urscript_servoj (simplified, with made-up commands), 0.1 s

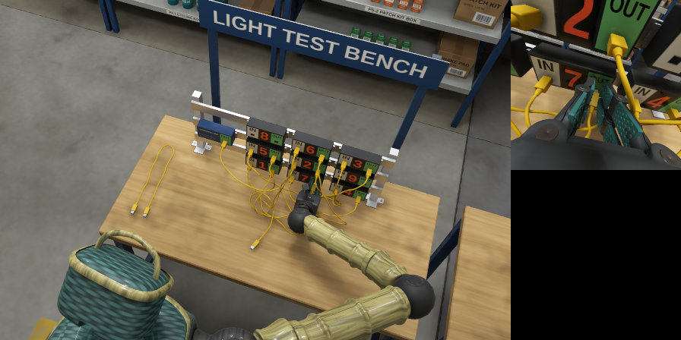R joints 70 63 76 106 -3 55 105, 821 -420 932, 87 -20 -46, -24 -97 -1, 15. Torso joints 813. Base. Camera -191 -265 2591, 54 4 -84, 11 -99 3
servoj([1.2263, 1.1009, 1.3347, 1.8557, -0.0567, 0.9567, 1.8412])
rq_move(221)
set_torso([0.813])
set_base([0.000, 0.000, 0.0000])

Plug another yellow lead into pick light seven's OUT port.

servoj([1.2324, 1.0864, 1.3357, 1.8224, -0.0431, 0.9361, 1.8355])
rq_move(237)
set_base([0.000, 0.000, 0.0003])
